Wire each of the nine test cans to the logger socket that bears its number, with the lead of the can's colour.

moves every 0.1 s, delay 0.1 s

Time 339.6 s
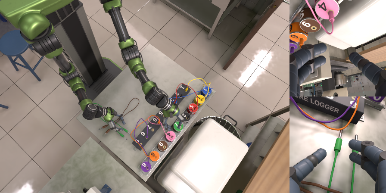C570 R464832321564557449461467414036t500473645i512526647m488526646e377816405 L542788310522577439597479508036t500527645i512474647m488474647e480774419

R506506496498500499500t500504500i500496500m500496500
R511512491497499498500t500505500i500495500m500495500
R514516489i500495500
R513516490t500505500i500495500m500495500
R509511494t500505500i500495500m500495500
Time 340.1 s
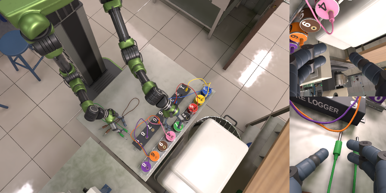C570 R466834319565556448461466415029t500476645i512522647m488523646e378816404 L542788310522577439597479508036t500527645i512474647m488474647e480774419

R504506498i500495500m500495500
R501505500500500500500t500503501i500495500m500495500
Rt500503501i500495500m500495500
Rt500503501i500495500m500495500 L500500501
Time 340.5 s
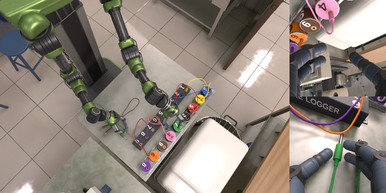C570 R469837317566554448461466415016t500484644i512516647m488517647e379816402 L542788311522576439597479508036t500527645i512474647m488474647e480774419

R499503500t500503501i500495500m500495500
Rt500500501i500495500m500495500
Rt500498501i500495500m500500499
R499502501i500494500
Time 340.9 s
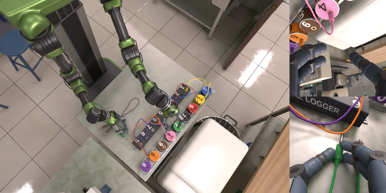C570 R469837317566554448461466415008t500488645i512512647m488513647e379816402 L543788311522577439597479508036t500527645i512474647m488474647e480774419

Ri500494499m500501499
Rt500508497i500494497m500491497
Rt500517492i500489493m500483494
Rt500523487i500485491m500478491
